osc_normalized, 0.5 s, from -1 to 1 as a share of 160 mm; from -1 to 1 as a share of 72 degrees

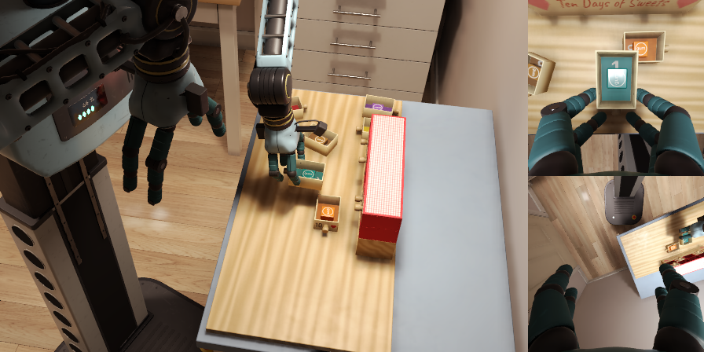R 336 -93 1312, 0 0 -100, 0 100 0, 112, tips 19 -66 131, 19 66 131, -19 66 131, -19 -66 131. L 283 293 898, 17 7 -98, 36 -93 0, 45, tips 18 31 131, 19 -30 131, -19 -21 129, -19 22 130. Base. Camera 718 -492 1873, -36 56 -74, 85 53 -1

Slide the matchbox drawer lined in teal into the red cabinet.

[-0.001, 0.002, 0.000, 0.000, 0.000, 0.000, -1.00, 0.000, 0.000, 0.000, 0.000, 0.000, 0.000, 0.000, 0.000, 0.000, 0.000, 0.000, 0.000, 0.032, 0.336, 0.088, 0.006, -0.013, 0.011, 0.46, 0.000, 0.000, 0.000, 0.000, 0.000, 0.000, 0.000, 0.000, 0.000, 0.000, 0.000, 0.000, 0.000, 0.000, 0.000]
